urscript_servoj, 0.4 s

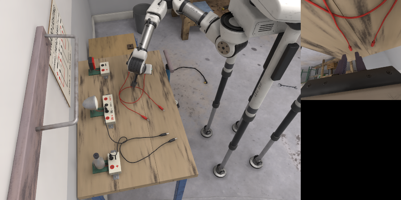R joints 58 105 -113 120 84 -101 -11, 606 -163 61, -21 -60 -77, 94 -34 0, 26. Torso joints 617. Camera 717 757 992, -9 -61 -79, -98 18 -2
servoj([1.0165, 1.8390, -1.9762, 2.0916, 1.4739, -1.7642, -0.1986])
rq_move(195)
set_torso([0.617])

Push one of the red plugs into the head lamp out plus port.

servoj([0.9962, 1.8604, -2.0189, 2.0860, 1.4794, -1.7335, -0.1989])
set_torso([0.615])
